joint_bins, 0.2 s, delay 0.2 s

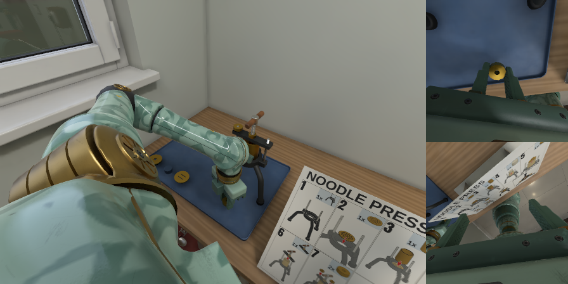R joints 121 8 -100 79 -98 109 -146, 457 2 1227, 0 0 -100, 0 -100 0, 110. L joints 30 79 -56 126 88 -86 73, 300 361 914, 0 0 -100, 0 -100 0, 27. Torso joints 408. Base. Camera 86 74 1455, 38 66 -64, 87 -50 0

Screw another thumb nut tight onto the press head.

128 128 128 128 128 128 128 255 149 128 140 134 166 94 156 0 128 128 128 128
